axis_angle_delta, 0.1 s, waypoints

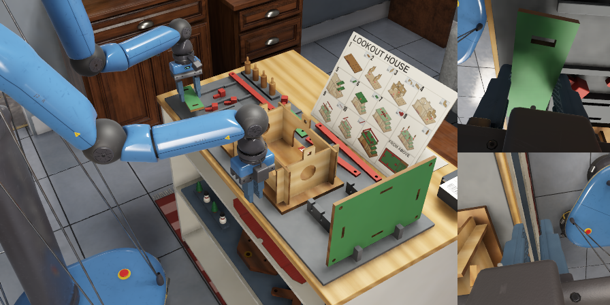R 570 -116 146, 0 0 -100, -84 -54 0, 17. L 361 426 74, 7 -15 -99, 91 41 0, 47. Base. Camera 578 -1037 1063, -5 76 -65, 100 3 -5

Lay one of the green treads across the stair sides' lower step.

right position: 0.1 0.0 0.0; rotation: -0.98 -0.11 -0.19 0.2
left position: 1.9 -1.2 0.6; rotation: -0.05 -0.03 -1.00 9.0; gripper: 3.7
base: 0.0 0.0 -0.1
